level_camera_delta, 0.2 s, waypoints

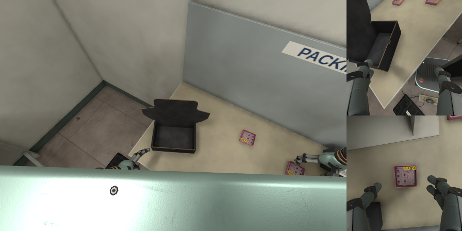R 645 731 104, -8 99 -11, -83 0 56, 97, tips 0 -58 145, 12 57 147, -12 57 147. L -118 692 104, 59 76 28, 14 25 -96, 126, tips 0 75 145, 12 -74 147, -12 -74 146. Base. Head 2 62. Camera 1629, 0 88 47, 100 0 0

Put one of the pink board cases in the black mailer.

R497533501501500500501t500500500i500500500m500500500 L501500500t500499500i500500499m500500500 B500500500 E502498
